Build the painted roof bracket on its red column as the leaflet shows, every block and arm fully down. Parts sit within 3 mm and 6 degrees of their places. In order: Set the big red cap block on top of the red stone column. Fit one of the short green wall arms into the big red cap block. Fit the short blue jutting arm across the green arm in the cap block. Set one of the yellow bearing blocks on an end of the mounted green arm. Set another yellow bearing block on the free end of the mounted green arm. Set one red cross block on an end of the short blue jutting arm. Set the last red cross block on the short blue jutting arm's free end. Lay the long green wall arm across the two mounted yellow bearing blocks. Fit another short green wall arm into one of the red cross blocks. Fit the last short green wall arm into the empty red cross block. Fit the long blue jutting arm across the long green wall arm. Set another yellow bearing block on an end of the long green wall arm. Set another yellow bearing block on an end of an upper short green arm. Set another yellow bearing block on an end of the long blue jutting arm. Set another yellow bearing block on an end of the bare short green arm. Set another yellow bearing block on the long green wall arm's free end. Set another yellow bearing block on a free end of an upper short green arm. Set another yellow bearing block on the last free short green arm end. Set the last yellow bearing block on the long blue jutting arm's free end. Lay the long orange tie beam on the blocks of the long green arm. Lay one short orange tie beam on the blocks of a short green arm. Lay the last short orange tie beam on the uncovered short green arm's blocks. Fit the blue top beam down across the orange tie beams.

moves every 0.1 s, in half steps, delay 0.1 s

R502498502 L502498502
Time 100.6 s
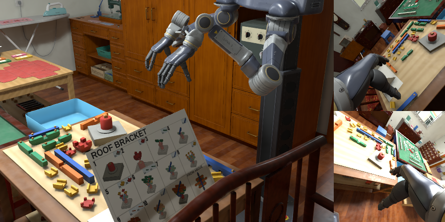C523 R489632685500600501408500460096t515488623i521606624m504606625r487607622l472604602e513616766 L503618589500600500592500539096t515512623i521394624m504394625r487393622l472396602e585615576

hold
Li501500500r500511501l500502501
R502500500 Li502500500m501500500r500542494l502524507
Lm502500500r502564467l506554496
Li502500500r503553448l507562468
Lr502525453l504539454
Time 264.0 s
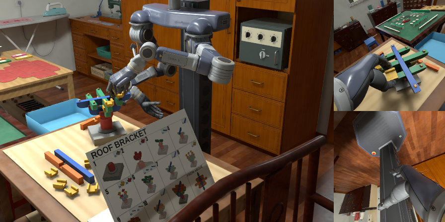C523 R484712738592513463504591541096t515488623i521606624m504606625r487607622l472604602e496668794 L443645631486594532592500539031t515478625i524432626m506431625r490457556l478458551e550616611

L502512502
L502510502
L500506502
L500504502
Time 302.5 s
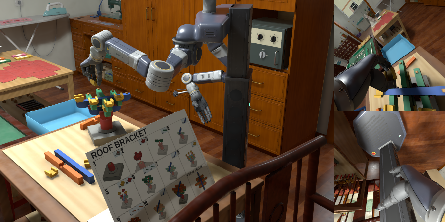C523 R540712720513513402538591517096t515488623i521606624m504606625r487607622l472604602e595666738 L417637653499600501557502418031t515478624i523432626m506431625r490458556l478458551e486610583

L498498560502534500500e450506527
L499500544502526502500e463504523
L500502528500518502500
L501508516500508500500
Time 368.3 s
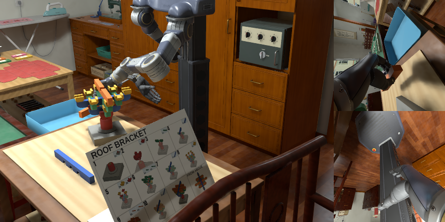C523 R478695754579513440515591539096t515488623i521606624m504606625r487607622l472604602e504650806 L412671685465582454580500440014t515469624i524440625m506439625r490460558l479460553e484610623

L500406502e487436491
L500406500e491434493
L502406500r499499499l500499499
L502408502
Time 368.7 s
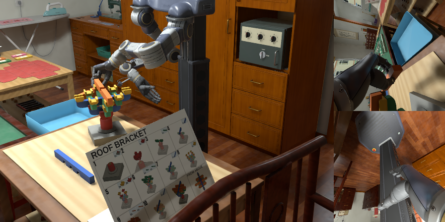C523 R478695754579513440515591539096t515488623i521606624m504606625r487607622l472604602e504650806 L412651685465582454580500440014t515469624i524440625m506439625r490459557l478459551e482596621

L502412500
L500424496500494500500r500499499
L499442488500488500500e500460500
L496462476500480500500e498470502
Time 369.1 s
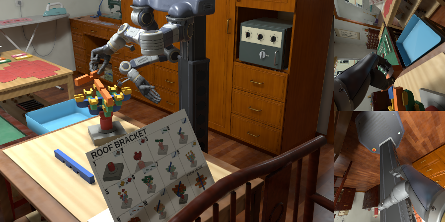C523 R478695754579513440515591539096t515488623i521606624m504606625r487607622l472604602e504650806 L412635684466582454581500442014t515469624i524440625m506439625r490458556l478458551e482588621

L496480464500472500500e496482504
L495492452498462500500
L492496440498454500500
L489498431500446500500
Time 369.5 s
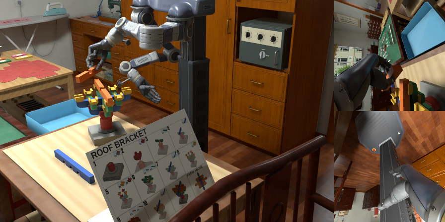C523 R478695754579513440515591539096t515488623i521606624m504606625r487607622l472604602e504650806 L411630674479582447593500464014t515469624i524440625m506439625r490457556l478458550e481583622

L489500423500440500500e484496507
L491500422498440500500e483490509
L491498428498444500500
L494498438498452500500
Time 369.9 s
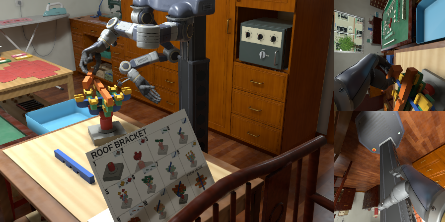C523 R478695754579513440515591539096t515488623i521606624m504606625r487607622l472604602e504650806 L410630657504582443600500507014t515469624i524440625m506439625r490457556l478458550e478582623

L495498450498462500500
L495500462498472500500
L498502474500482500500
L501508486500490500500
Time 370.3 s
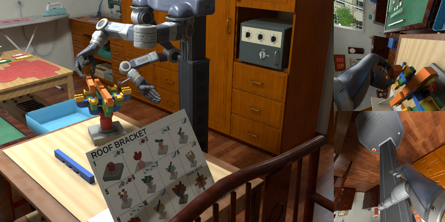C523 R478695754579513440515591539096t515488623i521606624m504606625r487607622l472604602e504650806 L409630648518582446595500532014t515469624i524440625m506439625r490457556l478458550e476583624

L502516496
L500522502498498500500e496506500
L500524502e494508502
L502522502e498508500
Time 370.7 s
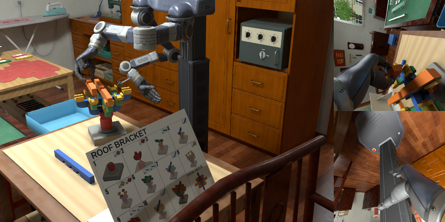C523 R478695754579513440515591539096t515488623i521606624m504606625r487607622l472604602e504650806 L409634646521582447593500537014t515469624i524440625m506439625r490457556l478458550e475585625

L502516502
L502508502
hold
hold
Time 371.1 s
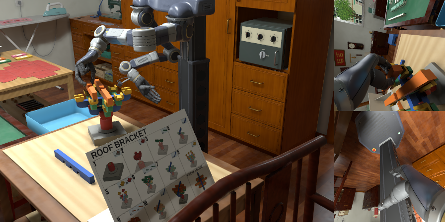C523 R478695754579513440515591539096t515488623i521606624m504606625r487607622l472604602e504650806 L409637646521582446593500537014t515469624i524440625m506439625r490457556l478458550e475586625

hold
L500502502498502500500
L500506502494502498500
L500506502494502498500
L500506502496500500500
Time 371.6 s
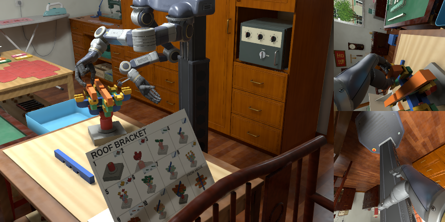C523 R478695754579513440515591539096t515488623i521606624m504606625r487607622l472604602e504650806 L408638646521580444593500536014t515469624i524440625m506439625r490457556l478458550e474586625

L500510502498500500500
L502514502
L502514502
L502512502
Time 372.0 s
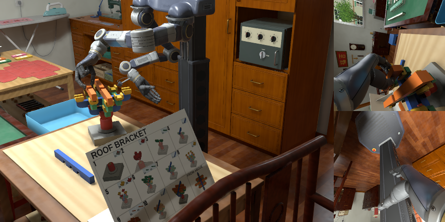C523 R478695754579513440515591539096t515488623i521606624m504606625r487607622l472604602e504650806 L408641646521580443593501535014t515469624i524440625m506439625r490457556l478458550e473588625

hold
L502502502
L502502500
hold
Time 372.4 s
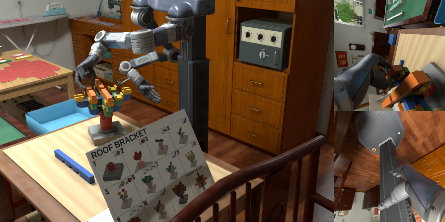C523 R478695754579513440515591539096t515488623i521606624m504606625r487607622l472604602e504650806 L408642646521580443594501535014t515469624i524440625m506440625r490457556l478458550e473588626

hold
L502502500
L502502500500502500500
L504502498
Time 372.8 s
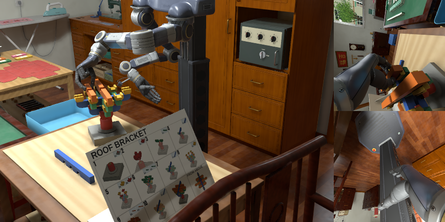C523 R478695754579513440515591539096t515488623i521606624m504606625r487607622l472604602e504650806 L408642646520580443594501535014t515469624i524440625m506440625r490457556l478458550e473588625

L504502498
hold
hold
L504500500t501487496i499506498m500506497
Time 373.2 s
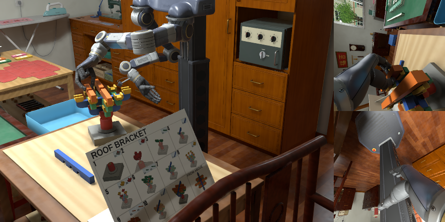C523 R478695754579513440515591539096t515488623i521606624m504606625r487607622l472604602e504650806 L408642646520580443594501534014t515469624i524440625m506440625r490457556l478458550e474589625

Lt499500500i500501500m500501500
L504498500t500502500i500499500m500499500
Lt500502500i500497500m500497500
L502498500t500503500i500496500m500496500
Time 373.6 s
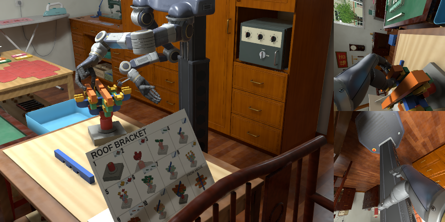C523 R478695754579513440515591539096t515488623i521606624m504606625r487607622l472604602e504650806 L408642646520580443594501534019t515472624i524439625m506438625r490457556l478458550e474588625

Lt500505500i500493500m500493500r500501502l500501501
L502492500t500503500i500492500r500502506l501502505
L502486500i500493500r500501505l500502504
L504474498502498500500i500497500r500501503l501502506
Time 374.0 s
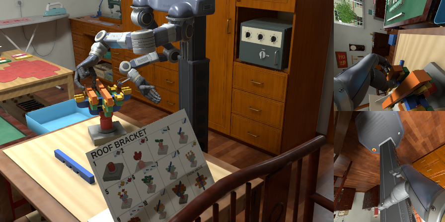C523 R478695754579513440515591539096t515488623i521606624m504606625r487607622l472604602e504650806 L408641645520580443594501534029t515475624i524431625m506432625r490459559l478460553e474588625

L507464491502494500500i500501500r500500502e512478493
L515456481504488502500r500500502l501500504e516476493
L522450468506482502500r500500502l500500502e525474488
L529456456506476504500r500500502l500500502
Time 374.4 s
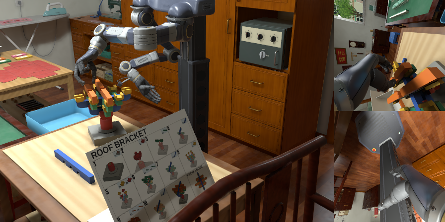C523 R478695754579513440515591539096t515488623i521606624m504606625r487607622l472604602e504649806 L411632641524582448591500542029t515475624i524431625m506431625r490459563l479461558e478583623

L534466444508470505500r500500502
L543478429511460507500r500500502
L551488418511454509500r500500502e557496478
L558496408513448511500e569480479
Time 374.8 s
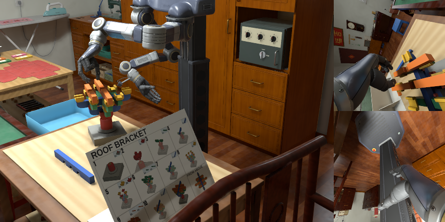C523 R478695754579513440515591539096t515488623i521606624m504606625r487607622l472604602e504650806 L420627627532587462575501566029t515475624i524431625m506431625r490459565l478461560e488582619

L565500397513444513500e569486483
L569510393511442515500e571512483
L569522393509440517500e569528485
L571540393505440518500e563536490
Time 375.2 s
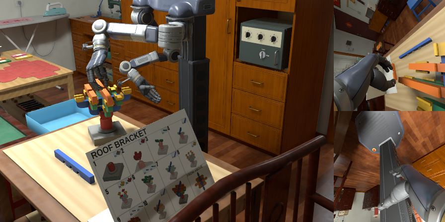C523 R478695754579513440515591539096t515488623i521606624m504606625r487607622l472604602e504649806 L435630604533593486539500592029t515475624i524431625m506431625r490459566l479461560e504583615

L571556393503440518500e556538494
Re498504500 L571570395501440518500e550548499
L571578397499440520500e544554501
L571582397497442520500e534554504
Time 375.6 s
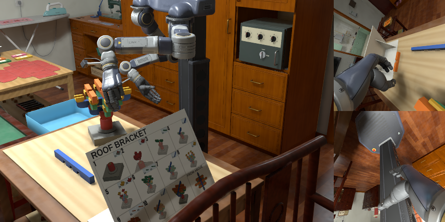C523 R478695754579513440515591539096t515488623i521606624m504606625r487607622l472604602e504650806 L450645581522597502494500600029t515475624i524431625m506431625r490459566l479461560e516593615

L569582399495442518500
L566582407493446517500
L559584418491452515500
L549582430491458513500
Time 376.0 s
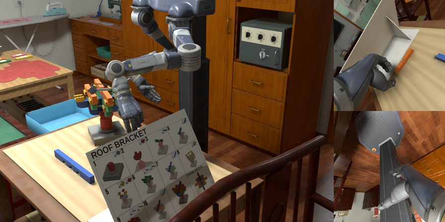C523 R478695754579513440515591539096t515488623i521606624m504606625r487607622l472604602e504650806 L464664560508600505454500589029t515475624i524431625m506431625r490459566l479461560e518605616

L540578443493464511500
L531566454493472509500
L524552464492480505500
L515536479494486502500
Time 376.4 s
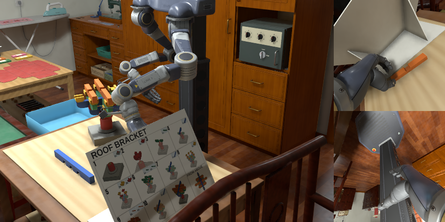C523 R478695754579513440515591539096t515488623i521606624m504606625r487607622l472604602e504650806 L472679549501600502435500576029t515475624i524431625m506431625r490459566l479461560e514613618

L507520489496492502500
L504506496
hold
hold
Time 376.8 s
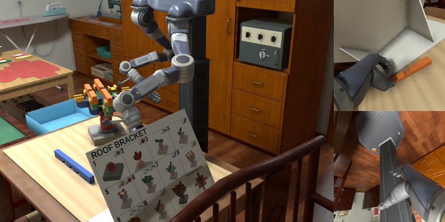C523 R478695754579513440515591539096t515488623i521606624m504606625r487607622l472604602e504650806 L473682547500600500432500574029t515475624i524431625m506431625r490459566l479461560e512615618

R500500502
hold
L498498504
hold
L498496504
hold
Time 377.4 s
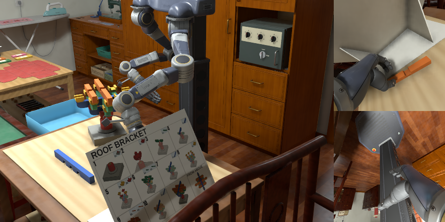C523 R478695754579513440515591539096t515488623i521606624m504606625r487607622l472604602e504650806 L472682547501600500433500574029t515475624i524431625m506431625r490459566l479461560e512615618

hold
hold
L500508504
L500518504
L500526504
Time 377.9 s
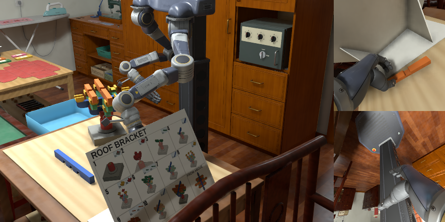C523 R478695754579513440515591539096t515488623i521606624m504606625r487607622l472604602e504650806 L472683547500600500433500574029t515475624i524431625m506431625r490459566l479461560e511616619

L500532502
L500532502e488508505
L502526502
L502518504
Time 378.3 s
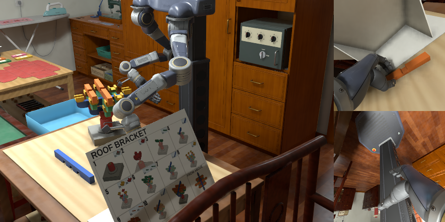C523 R478695754579513440515591539096t515488623i521606624m504606625r487607622l472604602e504650806 L472690547500600500433500574029t515475624i524431625m506431625r490459566l479461560e509618620

L500514504
L500508502
hold
L500498502
